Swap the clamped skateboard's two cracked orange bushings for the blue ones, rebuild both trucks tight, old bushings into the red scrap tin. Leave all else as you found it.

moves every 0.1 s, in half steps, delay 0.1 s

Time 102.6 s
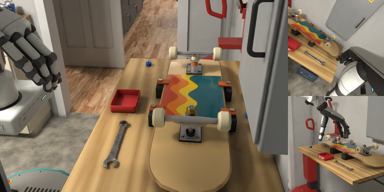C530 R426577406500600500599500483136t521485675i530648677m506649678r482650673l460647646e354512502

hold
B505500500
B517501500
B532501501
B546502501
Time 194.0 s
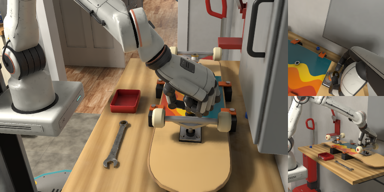C530 R529615423503598521598500482008t525543655i526586657m509561601r486557590l470556581e418518473

R496474495m500500496r500500496
R495468493m500500496r499501496l500501497
R497468499498500501500i501494497m500500496r499501496l500501497
R502464521494500501500m500500496r500501496l500501497
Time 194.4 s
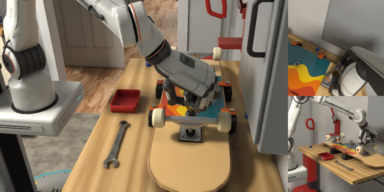C530 R528611422504598521598500482008t525544655i525585658m509561596r486557586l470557578e417518473

R505466548490500502500m500500496r500501496l500501497
R510484578484500503500
R514504598482500503500m500502498r499502498l500501498
R516522602482498503500
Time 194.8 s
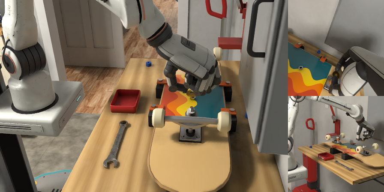C530 R530606430502599514598500482008t525544655i526585657m509562591r486558581l469558574e413515480

R515532596484498503500
R511550580487500501500m500501499r500502499
R507566562492500501500
R506582545
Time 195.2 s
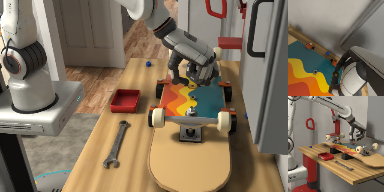C530 R533615451500600500598500482010t525543655i526585657m509564590r486561580l469559573e411514487

R505584531
R500562515
R498538505
R498514501
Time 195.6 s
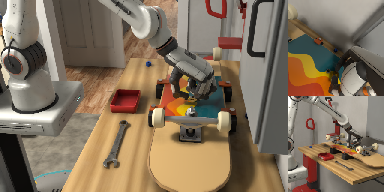C530 R535630457499600500598501483010t525543655i526585657m509564589r486561580l469559572e416515486

hold
hold
hold
hold
hold
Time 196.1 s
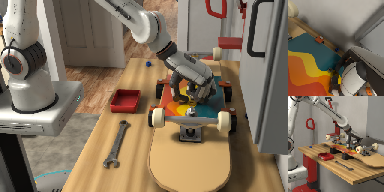C530 R535631457500600500598500483010t525543655i526585657m509564589r486561580l469559572e416515486

R497500499
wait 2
Rt500505498
Rt500502499i500497499
Rt500499500i500501500
hold
Rt500498500i500502500
R500500500t500497500i500503500
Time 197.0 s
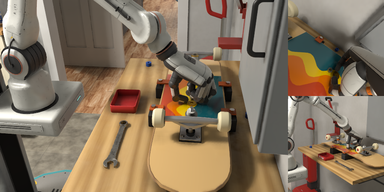C530 R535632457500600500598500483011t525542655i526585657m509564589r486561580l469559572e416515486

Rt500496500i499505500
Rt499495500i498511500m500498506r500500504l500500504
Rt499498500i498511500m500497510r500499506l500499505
Ri499509500m500498511r500495507l502496506
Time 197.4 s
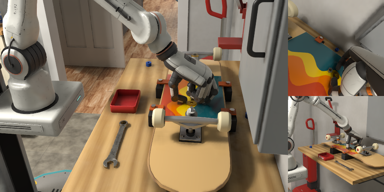C530 R535632457500600500598500483020t524537655i524595656m509562595r486561583l469559576e416515486

Rm499500509r500497507l501497506
R497486499r500501505l500500504
R497468499i499500501m500501503r500501505l500501504
R497446488502500499500i500497501m500500502l501500503
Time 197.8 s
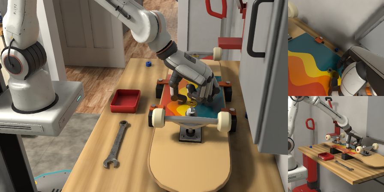C530 R535629457500600500598500483021t524538655i524599656m509562604r486559591l469557582e415515487

R494430472506500498500i500496500
R490430448512500497500r500499501
R485440424516500497500
R483450409521500498500i500499500
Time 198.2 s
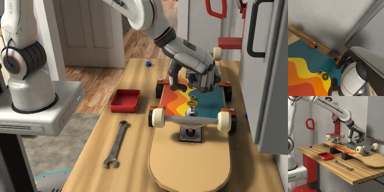C530 R533615447502600507598500483019t524538655i524596656m509562605r486557593l470556584e411514485

R483454405521500498500
R483468405516500497500
R484490409510500498500
R487516429506500499500
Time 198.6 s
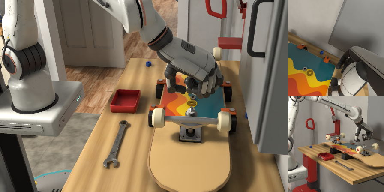C530 R530608430504598519599500483019t524538655i524596657m509562605r486557594l470556584e414516479

R491538460
R496544486
R498540501
R499526507
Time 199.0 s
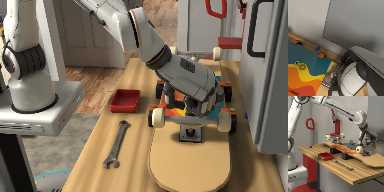C530 R529617422503598521599500483019t524538655i524596657m509562605r486557594l470556584e419519472

R498510505
hold
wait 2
Rt501504500i501495500
hold
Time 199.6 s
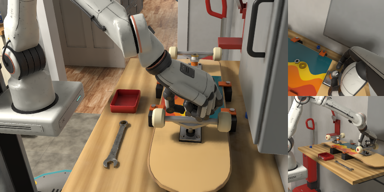C530 R529619423503598521599500483019t524538655i524596657m509562605r486557594l470556584e419519472

Rt500504500i500495500
Ri500495500
Rt500502500i501495500
Rt500502500i501494500
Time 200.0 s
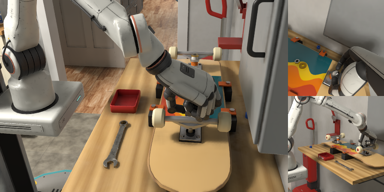C530 R529619423503598521599500483011t524543655i525589657m509561605r486557594l470556584e419519472

Rt500503500i501494500
Rt500504500i500498500
Rt500501499i500498499
Rt500503498i500496497m500500496r500500496l500500497
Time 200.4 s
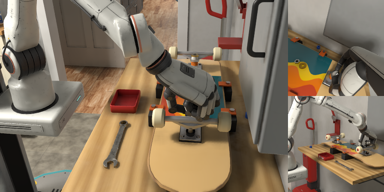C530 R529618423503598520599500483007t524545655i526586658m509561605r486557594l470556584e419519472

R497488499t501503498l501500496
R496470495t501505498i501494498m500500495r500500496
R497456493m500500495r500500496l501501496
R497452493r500500496
